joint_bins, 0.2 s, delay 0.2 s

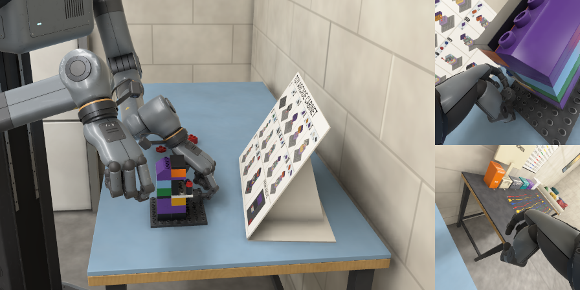R joints 0 34 -13 120 5 -86 55, 517 -331 193, 1 1 -100, 86 -52 0, 7, tips 17 29 107, 25 63 109, 6 43 74, -13 40 67. L joints 6 13 -52 91 -21 -69 66, 475 19 14, -1 1 -100, -100 -9 1, 18, tips 16 -23 107, 26 -69 109, 6 -45 63, -14 -43 56. Torso joints 794. Base. Camera 954 -977 617, -36 85 -39, 92 40 2

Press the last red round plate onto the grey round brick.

128 128 128 129 127 127 128 21 128 128 128 128 128 128 128 128 128 128 128 128 115 138 131 154 126 119 122 76 128 128 128 128 128 128 128 129 130 128 127 129 128 128 128 128
